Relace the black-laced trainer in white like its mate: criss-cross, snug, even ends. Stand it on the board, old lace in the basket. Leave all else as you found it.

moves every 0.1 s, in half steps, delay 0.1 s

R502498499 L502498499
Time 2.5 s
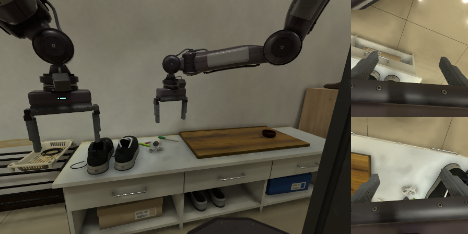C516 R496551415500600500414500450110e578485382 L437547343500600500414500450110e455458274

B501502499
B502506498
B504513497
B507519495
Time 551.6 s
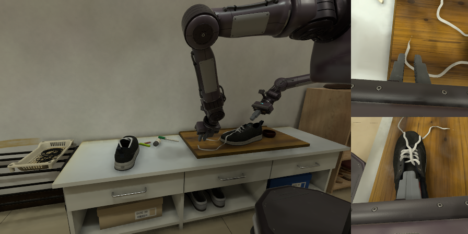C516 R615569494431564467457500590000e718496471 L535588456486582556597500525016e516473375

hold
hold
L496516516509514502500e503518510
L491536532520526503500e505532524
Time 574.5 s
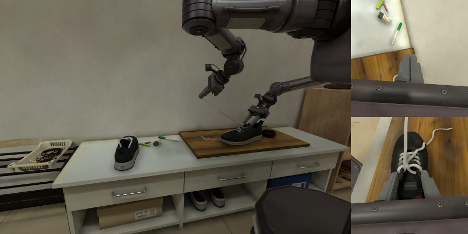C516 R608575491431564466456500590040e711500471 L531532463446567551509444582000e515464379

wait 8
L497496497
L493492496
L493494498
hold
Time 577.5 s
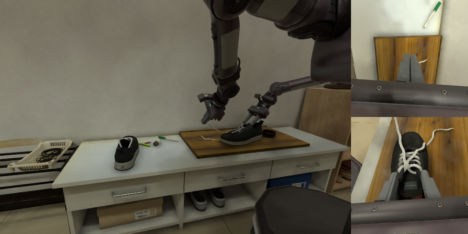C516 R608575491431564466456500590040e711500471 L534562441473580553496444583001e522463346

R524466512 L520538517478556517500
R545468520500500500500 L519538515478556517500
R536480515 L519538515478556517500
L518538518478556517500
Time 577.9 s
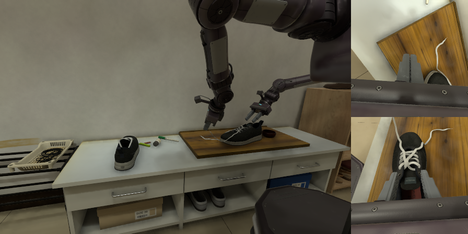C516 R614569494431564467457500590030e717496471 L538571445485586548540461583001e518466358

L518540518478556517500
L517540516478556517500
L517538514480556516500
L515538514480556516500
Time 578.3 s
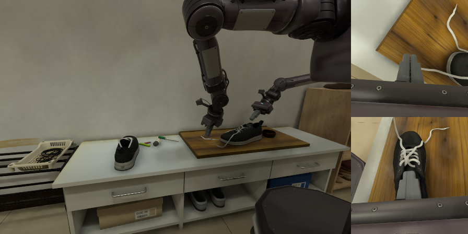C516 R614569494431564467457500590000e717496471 L542580449492592538576481562001e516470372

L513538515478556517500e502514585
L511538518480552516500
L503544526487534512500
L500552529493514504500
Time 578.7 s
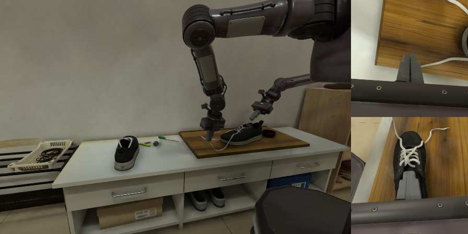C516 R615569494431564467457500590000e717496471 L544589453493596526596499528001e517473389

L496548537498504501500
L493542540
L488524545
L487506550
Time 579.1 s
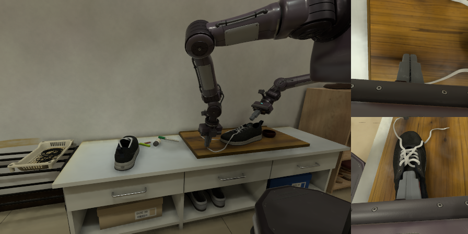C516 R614569494431564467457500590000e717496471 L543600462494597524597500525001e520478400

L487498554
L488498551502500501512
L492498529
L498498507500500500500
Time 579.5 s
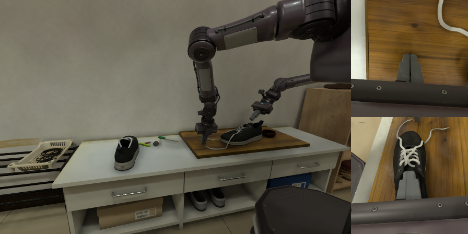C516 R615569494431564467457500590000e717496471 L540600473493597525597500525001e523480406

hold
hold
hold
hold
